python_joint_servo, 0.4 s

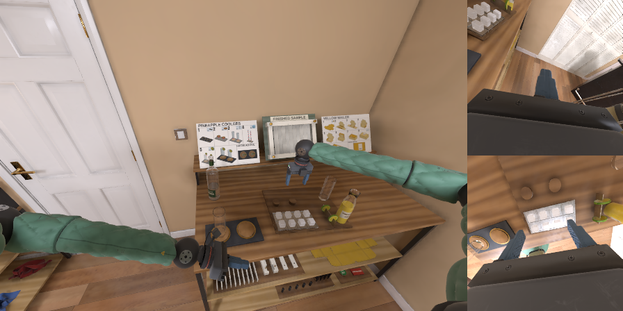R joints 68 72 -76 106 82 -85 43, 706 -498 240, 0 0 -100, -15 -99 0, 84. L joints 77 36 -118 130 -76 2 -28, 405 -124 192, -23 -91 -35, -94 12 31, 0. Torso joints 859. Base. Camera 151 -24 801, 83 -19 -52, -22 -97 0
right.servo_j([1.191, 1.249, -1.326, 1.853, 1.424, -1.486, 0.748])
right.gripper.move(0.084)
left.servo_j([1.338, 0.623, -2.053, 2.264, -1.323, 0.042, -0.497])
left.gripper.move(0.000)
torso.move(0.859)
base.move(0.000, 0.000, 0.000)

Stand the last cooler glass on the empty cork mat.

right.servo_j([1.208, 1.302, -1.342, 1.709, 1.456, -1.458, 0.556])
left.servo_j([1.336, 0.625, -2.049, 2.264, -1.322, 0.045, -0.500])
